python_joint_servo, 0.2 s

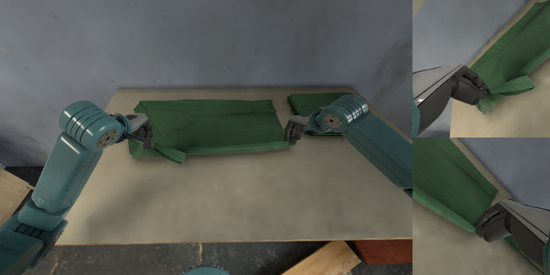R joints 47 49 -36 102 43 -77 33, 553 -310 55, -9 0 -100, 100 0 -9, 0, tips 14 47 121, 24 54 124, 4 56 125. L joints 38 26 -27 131 17 -106 38, 488 183 128, 9 0 -100, -100 0 -9, 0, tips 16 -45 122, 22 -56 125, 4 -55 123. Torso joints 261. Base. Head 0 49. Camera 165 0 513, 66 0 -75, 0 -100 0
right.servo_j([0.813, 0.854, -0.629, 1.784, 0.748, -1.349, 0.584])
right.gripper.move(0.000)
right.move_thumb(0.014, 0.047, 0.121)
right.move_index(0.024, 0.054, 0.124)
right.move_middle(0.004, 0.056, 0.125)
left.servo_j([0.663, 0.448, -0.464, 2.281, 0.288, -1.845, 0.655])
left.gripper.move(0.000)
left.move_thumb(0.016, -0.045, 0.122)
left.move_index(0.022, -0.056, 0.125)
left.move_middle(0.004, -0.055, 0.123)
torso.move(0.261)
base.move(0.000, 0.000, 0.000)
head.move(-0.001, 0.849)

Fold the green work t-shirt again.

right.servo_j([0.859, 0.829, -0.638, 1.736, 0.769, -1.383, 0.556])
right.move_thumb(0.019, 0.071, 0.107)
right.move_index(0.019, 0.035, 0.115)
right.move_middle(0.005, 0.044, 0.119)
left.servo_j([0.725, 0.432, -0.459, 2.225, 0.295, -1.831, 0.634])
left.move_thumb(0.019, -0.070, 0.107)
left.move_index(0.020, -0.034, 0.114)
left.move_middle(0.005, -0.047, 0.120)
